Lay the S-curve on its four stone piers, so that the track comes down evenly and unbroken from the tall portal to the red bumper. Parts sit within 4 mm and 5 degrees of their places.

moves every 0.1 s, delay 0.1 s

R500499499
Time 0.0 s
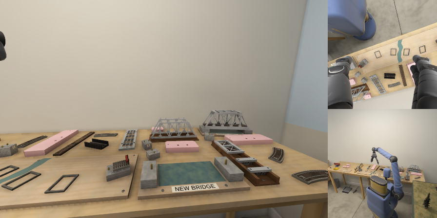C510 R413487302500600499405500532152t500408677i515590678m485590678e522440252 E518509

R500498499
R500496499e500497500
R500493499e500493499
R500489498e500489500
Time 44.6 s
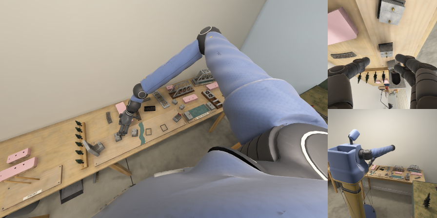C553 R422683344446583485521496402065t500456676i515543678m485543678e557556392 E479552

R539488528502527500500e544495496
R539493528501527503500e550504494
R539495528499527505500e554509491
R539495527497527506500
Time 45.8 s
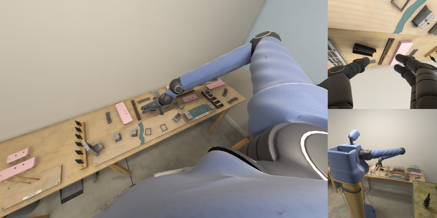C553 R472676383448579533421470446065t500456676i515543678m485543678e614558377 E479552

R535499528489525501500
R534500527488525497500
R533500527489525494500e493482505
R532500528490525490500e479478512
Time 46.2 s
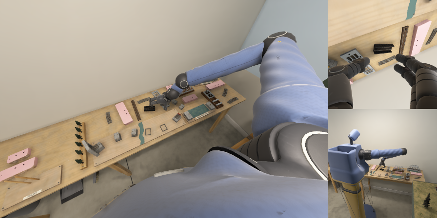C553 R487677395459584536409462484065t500456676i515543678m485543678e622555373 E479552

R531501526491525487500e467479518
R531501526493525484500e458480520
R531503527496525483500e453487521
R532504528498525482500e451491520
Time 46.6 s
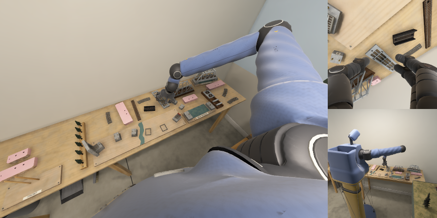C553 R503678407486593535406477523065t500456676i515543678m485543678e612547379 E479552

R534507528500523482500e452496518
R533511527502521485500e460502514
R530515525504518488500e467509511
R521516516504512492500e478511507
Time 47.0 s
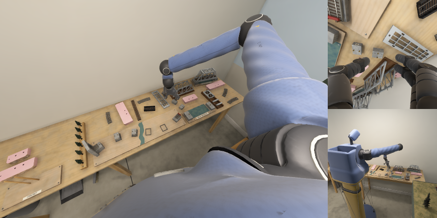C553 R518682419518593533416497554065t500455676i515543678m485543678e596545385 E479552

R510516507503506496500e487512504
R502509501502502498500
hold
hold
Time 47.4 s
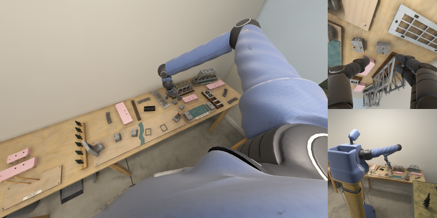C553 R525689424528590534423500564065t500455676i515543678m485543678e589549387 E479552

R499498499
hold
hold
hold
R500498499
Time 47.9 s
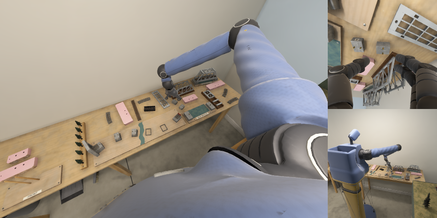C553 R525689424528590534423500564065t500455676i515543678m485543678e589549387 E479552

hold
hold
hold
R500505500
R501514501
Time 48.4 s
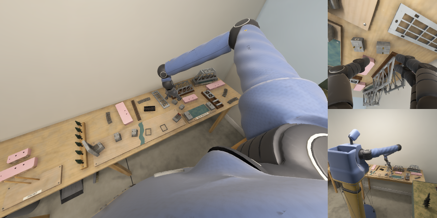C553 R525689424528590534423500564065t500455676i515543678m485543678e589549387 E479552

R503523503
R503528504
R502527502e497518501
R500522499e495514501
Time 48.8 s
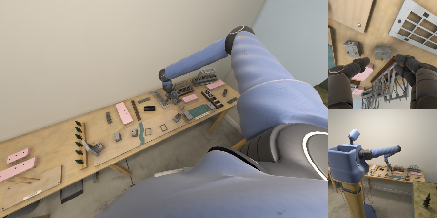C553 R526700426529590534423500564065t500456676i515543678m485543678e588555387 E479552

R499513499e497511500
R499507498e499507500
R500502498
hold
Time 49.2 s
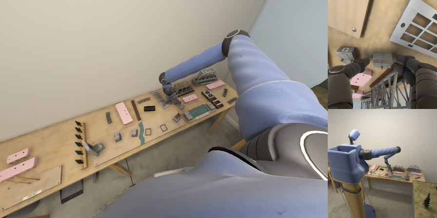C553 R526706426529590534423500564065t500455676i515543678m485543678e586559388 E479552

hold
hold
Rt500504500i500496500m500496500
Rt500512500i500488500m500488500
hold
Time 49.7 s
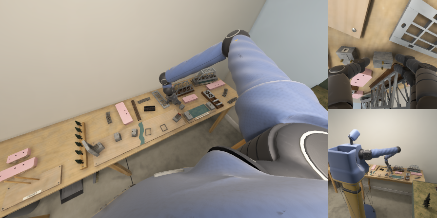C553 R526706426528590534423500564062t500457676i515541678m485541678e586559388 E479552

Rt500501500i500499500m500499500
Rt500507498i500494499m500494499
Rt500518495i500487497m500487497
Rt500529490i500478494m500478494
